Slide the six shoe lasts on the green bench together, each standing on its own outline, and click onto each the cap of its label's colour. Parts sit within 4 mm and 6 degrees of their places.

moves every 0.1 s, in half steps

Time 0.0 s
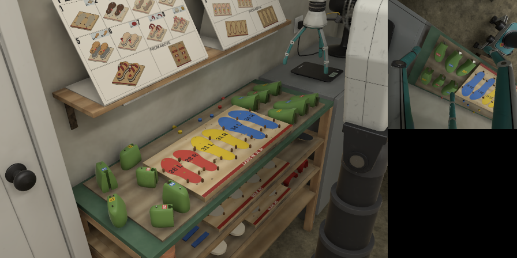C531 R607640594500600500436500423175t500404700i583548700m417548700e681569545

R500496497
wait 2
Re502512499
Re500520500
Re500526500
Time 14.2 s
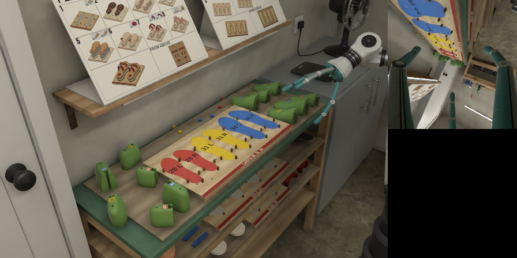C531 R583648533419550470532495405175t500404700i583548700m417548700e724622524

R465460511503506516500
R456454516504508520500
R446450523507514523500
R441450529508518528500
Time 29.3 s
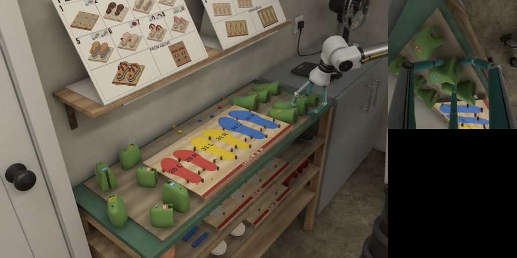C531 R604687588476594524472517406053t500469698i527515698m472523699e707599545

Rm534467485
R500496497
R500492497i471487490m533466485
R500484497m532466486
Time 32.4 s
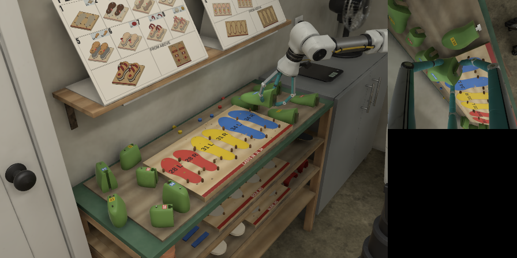C531 R567667572472593525477519405053t500468698i524516698m468519700e676609559

R425546477t499529491i484488495e434532509
R453536485t499529492
R474524491t499528492i485489495m536467483
Rt499529492
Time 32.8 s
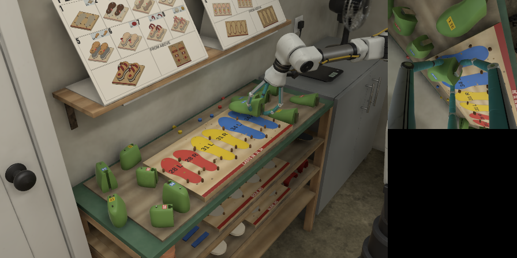C531 R555675569471592526478520404053t500468698i525515698m468519699e666613560

Rt499529492
R499498496501498502500t499529492m536466483
Rt499528492
Rt499528492i486489496m535466483
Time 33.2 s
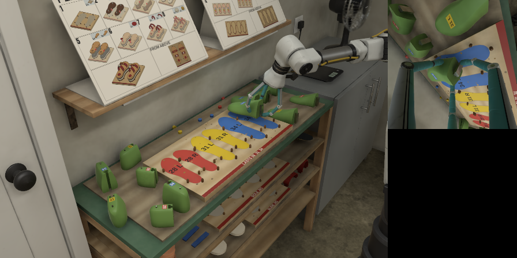C531 R554676569471592526479520404053t500468698i525515698m468519699e666614560

Rt499528492
Rt499528492
Rt499529492m535465482
Rt499529492i486490496
Rt499528493
R500496497t499528492m534466483
R500500497500502500500t499528492m534465483
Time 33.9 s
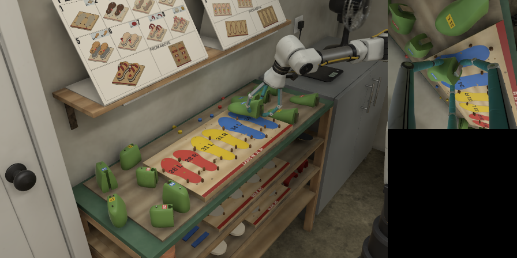C531 R554676569471592526479520404053t500467698i525515698m468518699e666614560

R502506496t499529492m535465483
R500514494498502501500t499529492m535465482
R500518494498502501500t499529492m534465483
R502522496t499529492
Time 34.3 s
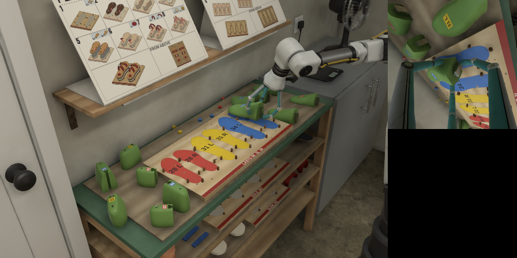C531 R554679569471592525478519404053t500467698i525515698m468518699e666615559

R500518497t499529492i487490496
R500512497t499529492
R500506497t499515497i493495498m519483494
R500502497t500501500i499500500m500500501
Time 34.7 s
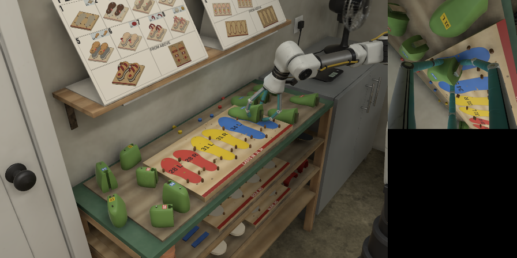C531 R554681569471592525477519404054t500467698i525515698m468519699e666616559

Rt500499500i501500500m499500500
Rt500499500i501501500m499500500
Rt500498500i502501500m499500499
Rt500498500i502501500m498500500
Rt500491501i510506501m493504500
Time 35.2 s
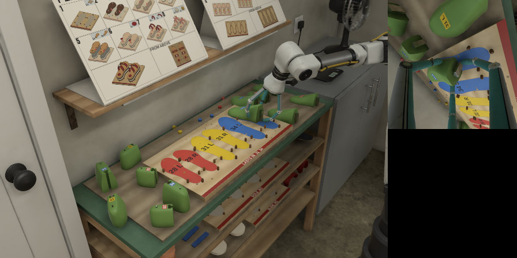C531 R554682569471592525477519404060t500463699i528517698m465520700e666616559

Rt500487501i513507502m491505500
Rt500491501m494504500
Ri511505501m499501500
Ri511505501m501499500
Ri512506501
Ri512506501
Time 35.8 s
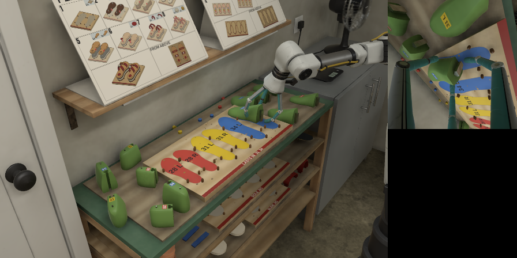C531 R554681569471592525477519404079t500452700i536521698m459524700e666616559

Ri513507502
Ri514507502
Ri514507502
Ri514507501
Ri515507501
Ri515508501
Ri515508501
Ri515508501
R503502495i516508501
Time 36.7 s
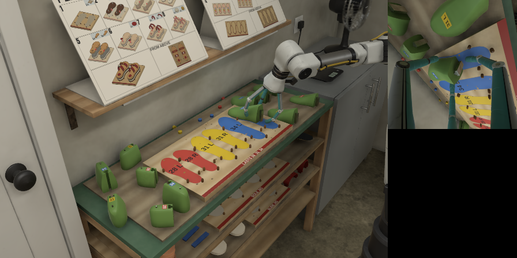C531 R554681569471592525477519404081t500452700i539522699m459524700e666616559

R506496492i516509501
R511480488
R517462483i514508501
R526438475
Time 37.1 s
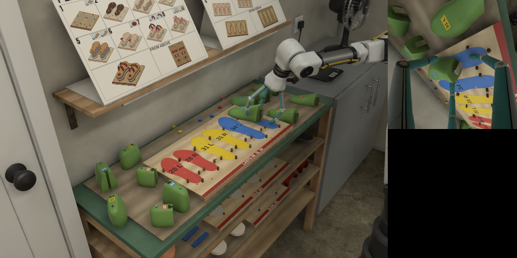C531 R555679568471592525477519404091t500452700i552530700m459524700e667615559

R537420469502500499500t500503500i503502499m503499500
R555424466500498497500i493497499m503498500
R573442472i492496499
R593474486497498497500i490494500
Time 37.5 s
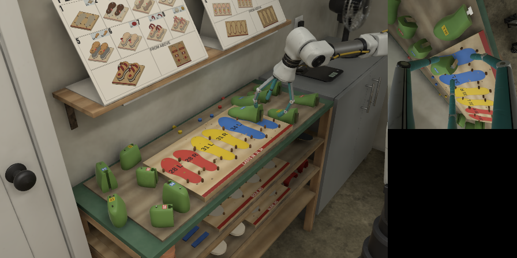C531 R563667564471592525478519404085t500455700i549529699m461522700e674610559

R609502499496498495500i489494500
R620524508496498495500t500504499i496498500m505497499
R619532514496496495500t500510498i491495499m513493498
R604532514t500499500i498498500m499501500
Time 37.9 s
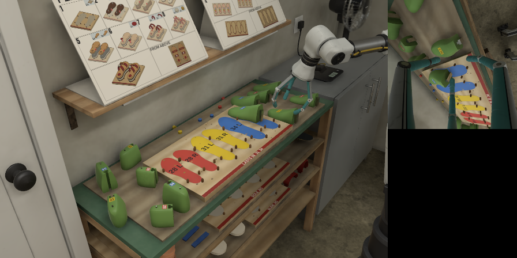C531 R581670565473593523480518404071t500460699i541524699m466519699e692605553

R581528512497498497500t500496501i498498500m495503501
R552524508
R528518505
hold
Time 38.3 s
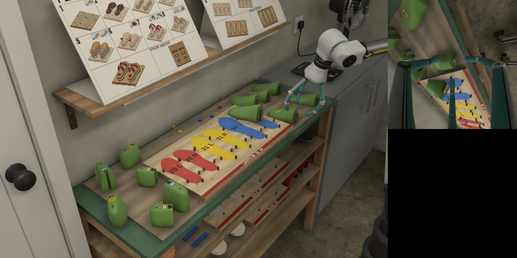C531 R592674567474594522481517403075t500456700i539522699m462522700e702601548

hold
hold
hold
R499504498
R496510501502498499500
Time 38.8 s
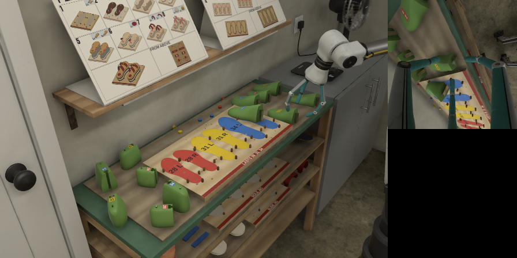C531 R592675567474594522481517403075t500456700i539522699m462522700e702601548

R493522504
R489532509
R487542509500498500500
R486544512
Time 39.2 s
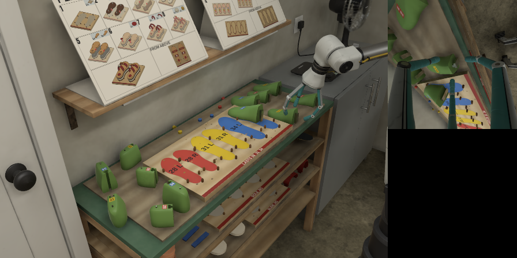C531 R591681569474594522482517403075t500456700i539522699m462522700e700603549

R488542508
R490536506
R493524504
R496514501
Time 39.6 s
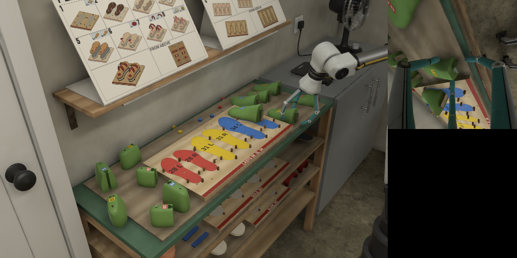C531 R589687570474594521482517403075t500456700i539522699m462522700e698606550

hold
hold
R499498498
Rt500503500i498499500m503499500
Rt500505500i496498500m504497500
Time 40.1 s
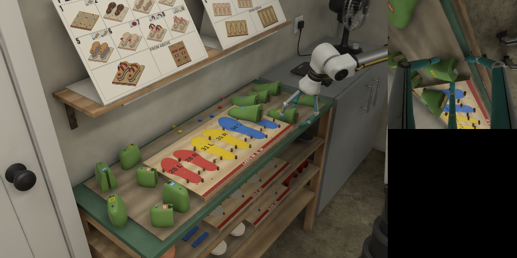C531 R589687570474594522482517403073t500457700i538521699m463522700e698606550

Rt500505500m504497500
Rt500505500i496498500m504497500
Rt500505500i496498500m505498500
Rt500505500i496498500m505498500
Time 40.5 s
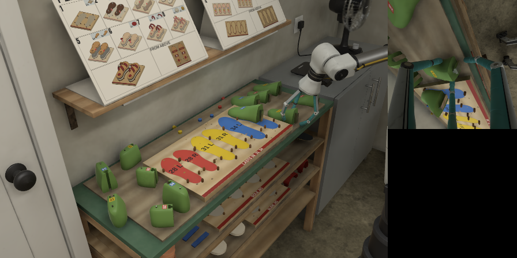C531 R589687570474594522482517403062t500464700i535520699m468518700e698606550

Rt500505500i500501500m505498500
Rt500506500m501499500
Rt500506499i491495499m508495498
Rt500518495i475485494m523486493
Rt500529490i461477487m538477485
Rt500531490i457476485m539475484
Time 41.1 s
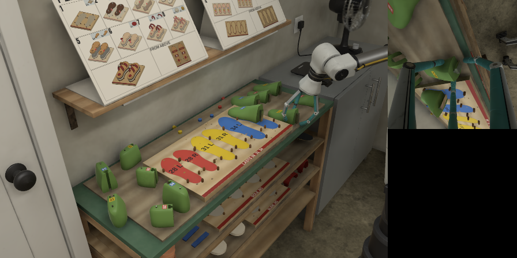C531 R589687570474594521482517403055t500470698i533519699m473520699e698606550

Rt500528491m537471484
Ri469483489m535467484
Rt500528491i470484489m534467484
Rm534467484
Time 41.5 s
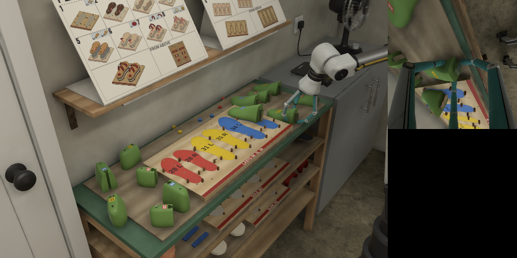C531 R589687570474594521482517403048t500471698i525514698m475521698e698606550

hold
R500494497i471485489m532467485
R500490497m531466485
R500480497
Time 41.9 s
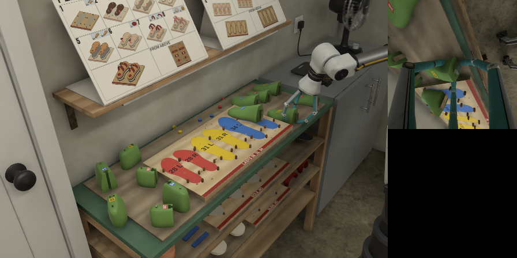C531 R589687570474594521482517403047t500471698i524515698m474520699e698606550

R500470497
R500464497i474485491m534466484
R500462497
R499466496t500529491i477485491
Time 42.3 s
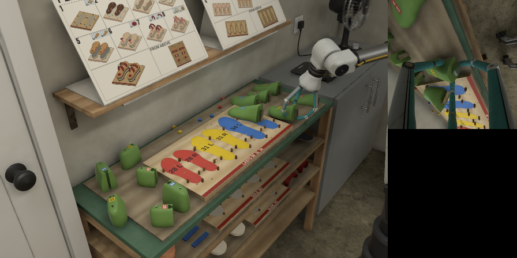C531 R589683570474594522482517403047t500470698i522515697m471517699e698605550

R500474497
R500482497i478485492
hold
Ri479485493m536468483
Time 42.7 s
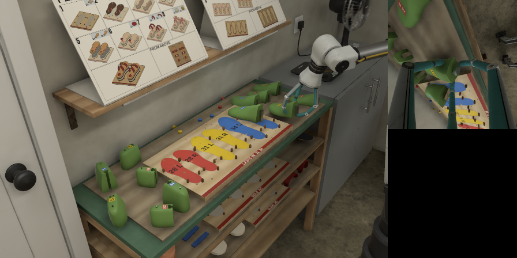C531 R589680570474594521482517403047t500470698i522515697m470516699e699604550

hold
Rt499529491i480486493
hold
R496492495t499529491i481486493m537467482
R491482492
R480464486t499529492i482487494e488492508
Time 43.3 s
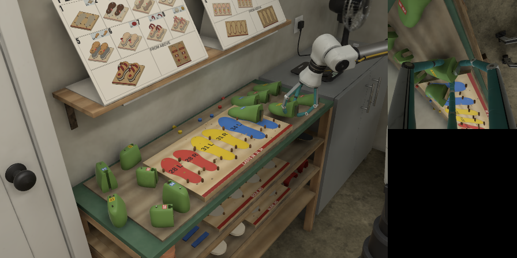C531 R588679570474594521482517403048t500469698i522514697m471516699e698604550

R463440479501498502500
R448418470t499530491i483487494m537466481
R436400465
R425400459503498500500t499530491i484488494
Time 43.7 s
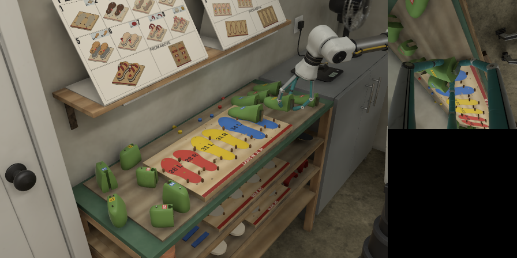C531 R581669567473594522483517403048t500469698i523514697m471516699e692604554

R419412451503496500500t499530491i484488495m536466482
R408438442t499530491
R399470434t499530491i485489495e387516531
R392498426501498502500t499530491e379522524
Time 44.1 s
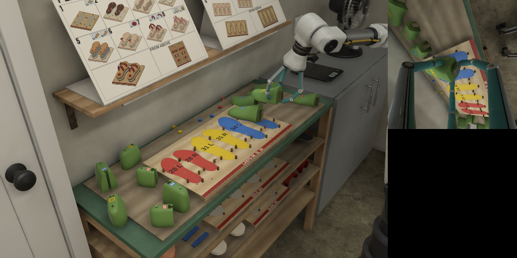C531 R570658560473594522484518403048t500469698i523514697m471516699e675605559

R387518423t499530491i486489495
R384526420503496503500t499530492
R385530417t499530492i487489496
R385534417t499530491m535465481
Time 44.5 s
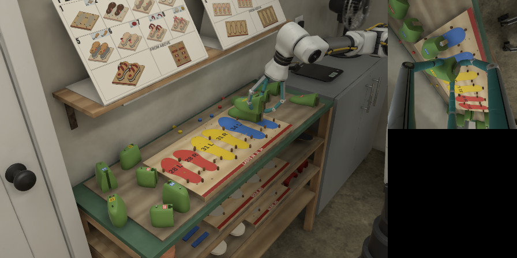C531 R552661548473594522485519403048t500469698i523514697m471516699e653610561

R385532417503498503500t499530491i487490496m536464481
R385534417503498503500t499530491m535465481
R383532418503496503500t499530491m534465482
R386532419503496503500t499530491e378524465
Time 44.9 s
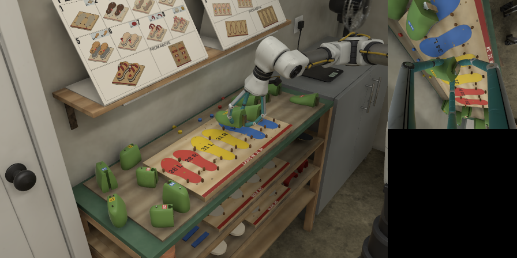C531 R531668533472593522487519403048t500468698i523514697m472516699e631616558

R387532420t499530491e381518459
R399532428504496505500t499530491
R417530442t499530491
R442526460t499530491
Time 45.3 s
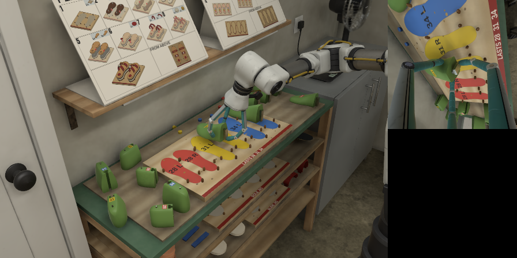C531 R514673522470593523488521403048t500468698i523514697m471516699e613619551

R468522475t499530491
R484514487t499530491
R495506494t499530491i487490496
Rt499530491
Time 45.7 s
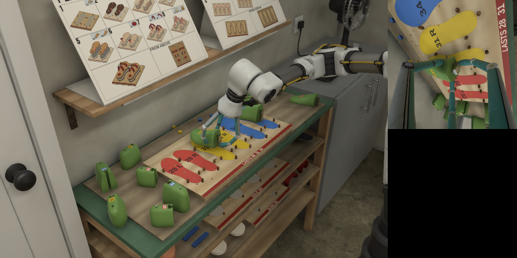C531 R509677519470592523489521403048t500468698i523514697m471516699e609621549

Rt499531491
Rt499531491
Rt499531491
Rt499530491
Rt499530491
Rt499531491
Rt499531491
Rt499531491
R500500497t499531491i488489496
R500504494502502499500t499531491
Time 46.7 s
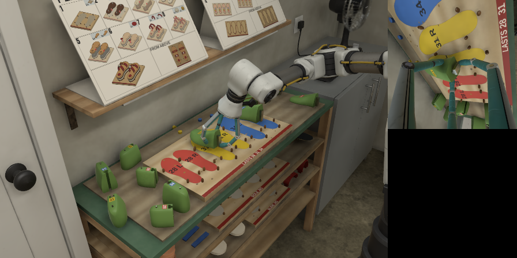C531 R509677519469592523489521403048t500468698i524513697m472516699e609621549

R500510494502504499500t499531491
R500516494t499531491
R499520496500504500500t499531491
R500520497t499531491
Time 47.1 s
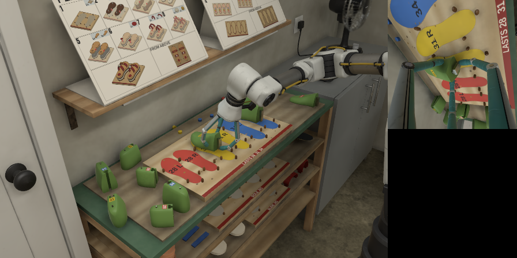C531 R509680519471593524487521403048t500468698i524513697m472516699e609622548

R500516497t499531491
R500512497t499523494i491492497m527473488
Rt500508498i497497499m509490497
Rt500499500i501500500m499500500
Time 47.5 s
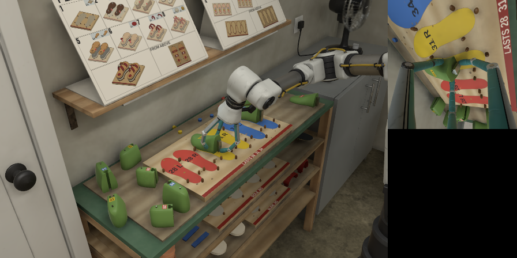C531 R509682519471593524486521403049t500467698i524514698m471516699e609624547

Rt500499500i501501500m499501500
Rt500499500i502501500m499501500
Rt500499500i502501500m499501500
Rt500495500i507504500m495502500
Rt500489500i511506501m491505500
Rt500488501i510506502
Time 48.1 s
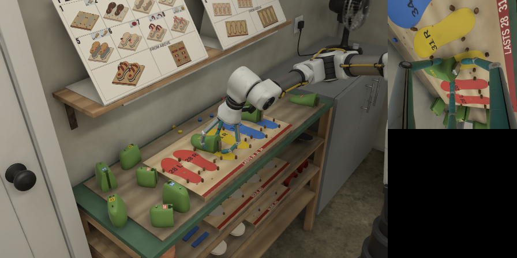C531 R509682519471592524486521403063t500460699i529517697m465519699e609624547

Rt500495501i510506502m496503500
Ri511507502
Ri512507502
Rt500501500i513508502
